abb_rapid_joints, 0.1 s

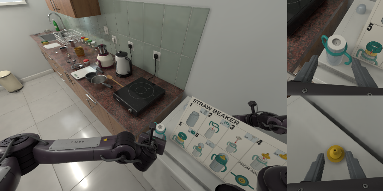R joints 57 98 -103 79 -3 12 -85, 412 -688 83, 65 -12 -75, -18 -98 0, 40. L joints 67 13 -100 113 -33 -63 -68, 394 -164 155, 60 -47 -65, -62 -78 0, 64. Torso joints 832. Base. Camera 134 -27 698, 70 -20 -68, -27 -96 0
T_ROB_R: MoveAbsJ [56.9,97.8,-103.3,78.7,-2.8,12.0,-85.3], vmax, fine, tool0;
T_ROB_R: g_MoveTo 40.2;
T_ROB_L: MoveAbsJ [66.8,13.1,-99.6,112.6,-32.6,-63.0,-68.3], vmax, fine, tool0;
T_ROB_L: g_MoveTo 64.0;
Set_torso [831.8];
Set_base [0.0,0.0,0.0];

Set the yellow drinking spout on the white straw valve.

T_ROB_R: MoveAbsJ [56.3,95.4,-104.2,76.3,-1.4,12.0,-84.3], vmax, fine, tool0;
T_ROB_L: MoveAbsJ [66.8,13.1,-99.5,112.5,-32.6,-62.9,-68.3], vmax, fine, tool0;
